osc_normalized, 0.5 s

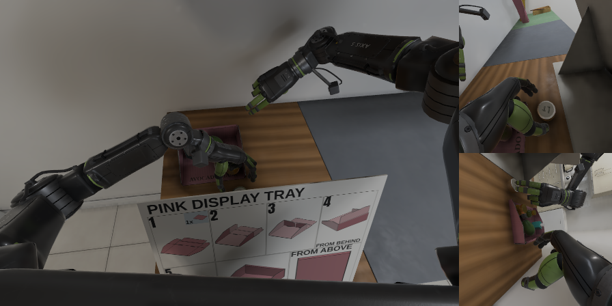R 590 -78 134, 37 37 -85, -72 70 -1, 78, tips 15 0 124, 23 93 126, 6 93 125, -10 40 66, -21 39 60. L 342 -10 67, -37 -19 -91, -45 89 -1, 72, tips 15 -3 124, 24 -90 125, 6 -90 125, -10 -40 66, -21 -39 60. Base. Head 2 56. Camera 96 2 575, 56 2 -83, 3 -100 0

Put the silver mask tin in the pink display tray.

[0.000, 0.000, 0.000, 0.000, 0.000, 0.000, -0.62, 0.000, 0.000, 0.000, 0.000, 0.000, 0.000, 0.000, 0.000, 0.000, 0.000, 0.000, 0.000, 0.000, 0.000, 0.000, -0.101, -0.060, -0.258, 0.000, 0.006, 0.013, -0.19, 0.000, -0.057, 0.000, 0.000, 0.045, 0.000, 0.000, 0.039, 0.000, 0.000, 0.000, 0.000, 0.000, 0.000, 0.000, 0.000, 0.000, 0.000, 0.000, 0.000]
